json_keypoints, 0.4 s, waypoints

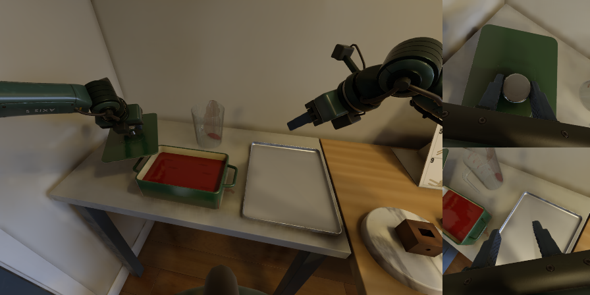R 509 -192 1019, 56 32 -76, 50 -86 0, 53. L 644 292 911, 61 14 -78, 21 -98 -1, 42. Base. Head 0 40. Camera 116 1 1268, 77 0 -64, 0 -100 0
{"right": {"points": [442.0, -230.6, 1110.6, 490.6, -160.4, 1018.8, 527.2, -223.1, 1018.9]}, "left": {"points": [570.6, 275.9, 1004.4, 650.6, 262.3, 910.8, 637.5, 322.6, 911.2]}, "base": [0.0, 0.0, 0.000], "head": [-0.001, 0.697]}

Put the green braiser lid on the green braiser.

{"right": {"points": [440.8, -231.2, 1111.1, 489.3, -160.9, 1019.3, 526.0, -223.5, 1019.5]}, "left": {"points": [537.3, 174.0, 1010.2, 613.1, 199.1, 917.0, 582.1, 240.4, 917.1]}, "base": [-0.2, 0.0, 0.000]}
